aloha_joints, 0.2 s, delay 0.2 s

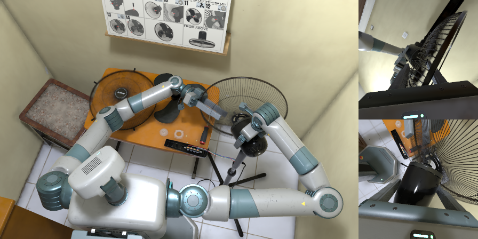R joints 102 90 -82 131 -78 97 -1, 390 -454 987, 11 7 -99, 69 -73 2, 121. L joints 61 -7 -67 62 -38 64 -41, 484 -338 984, -58 -82 6, 57 -45 -68, 60. Torso joints 626. Base. Camera -163 -245 2259, 43 6 -90, 8 -100 -3
[1.068, -0.126, -1.177, 1.087, -0.655, 1.115, -0.710, 0.47, 1.774, 1.574, -1.431, 2.290, -1.362, 1.695, -0.016, 0.94, 0.626, 0.000, 0.000, 0.000]

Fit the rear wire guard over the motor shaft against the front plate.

[1.080, -0.132, -1.179, 1.071, -0.651, 1.133, -0.700, 0.39, 1.765, 1.583, -1.437, 2.284, -1.367, 1.684, -0.087, 0.85, 0.627, 0.000, 0.001, 0.001]
